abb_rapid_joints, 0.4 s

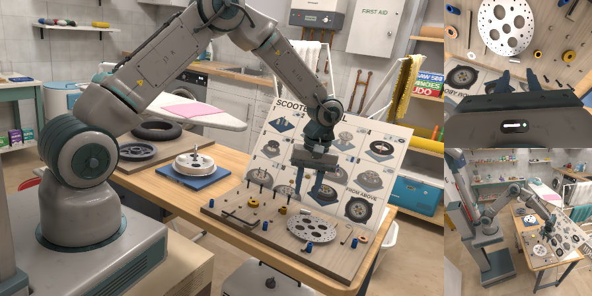R joints 18 42 -23 92 20 51 -70, 522 -310 81, 0 1 -100, -36 93 1, 36. Torso joints 550. Base. Camera -304 -491 482, 82 45 -35, 51 -85 10
MoveAbsJ [18.1,41.7,-23.0,92.1,20.0,50.8,-69.9], vmax, fine, tool0;
g_MoveTo 36.0;
Set_torso [549.8];
Set_base [0.0,0.0,0.0];

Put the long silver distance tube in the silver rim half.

MoveAbsJ [17.0,44.1,-26.6,91.8,23.9,50.0,-58.9], vmax, fine, tool0;
